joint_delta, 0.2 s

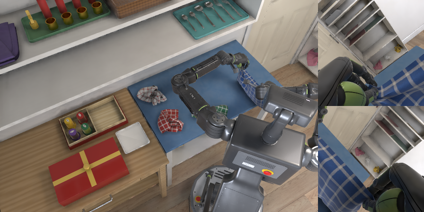R joints 102 4 -101 110 58 -105 123, 445 27 961, 19 -7 -98, 92 -34 20, 0, tips 15 40 125, 22 51 126, 4 48 125, -12 47 122, -28 49 109. L joints 77 55 -75 93 91 -39 -10, 589 186 959, 23 -22 -95, -69 65 -32, 0, tips 18 -49 122, 21 -63 125, 4 -46 125, -12 -51 121, -28 -53 110. Torso joints 375. Base. Camera -578 204 2206, 49 24 -84, 39 -92 -4

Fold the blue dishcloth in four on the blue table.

R478477501495505495522500t502513495i498490496m500498499r500501500l500501500 L504521477520493489510501t497495498i500503499m500502499l500500500 B500500500
